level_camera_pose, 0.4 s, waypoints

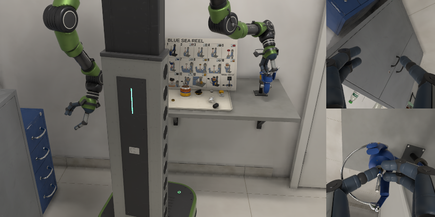R 540 649 1669, 2 100 -9, -25 9 96, 4, tips 0 -11 128, 12 10 130, -12 10 130. L -430 783 1432, -70 71 -5, 53 47 -70, 72, tips 0 45 145, 12 -44 146, -12 -44 146. Base. Camera 1567, 0 45 89, 100 0 0
R635662667502600491475509596004t500500500i500500500m500500500 L393696608430571495553547430072t500500500i500500500m500500500 B500500500

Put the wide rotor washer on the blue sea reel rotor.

R635663667502600491475509596001t500500499i500499499m500499499 L393696608430572495553547430073
